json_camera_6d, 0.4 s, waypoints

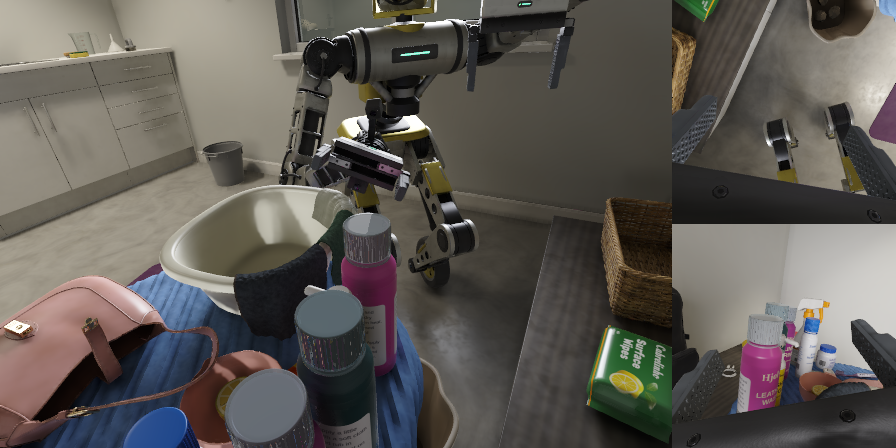R 31 -65 496, -18 34 -92, -93 -35 5, 110. L 281 -229 580, 8 87 49, -96 -7 29, 110. Camera 980, -8 -87 -49
{"right": {"position": [0.031, -0.065, 0.496], "rotation": [0.309, -0.870, -0.383, -0.935, -0.352, 0.046], "gripper": 0.110}, "left": {"position": [0.281, -0.229, 0.580], "rotation": [-0.284, 0.486, -0.826, -0.955, -0.072, 0.286], "gripper": 0.110}}

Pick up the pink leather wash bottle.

{"right": {"position": [0.064, 0.001, 0.482], "rotation": [-0.037, -0.856, -0.515, -0.868, -0.228, 0.441], "gripper": 0.110}, "left": {"position": [0.282, -0.229, 0.580], "rotation": [-0.356, 0.479, -0.802, -0.931, -0.109, 0.348], "gripper": 0.110}}
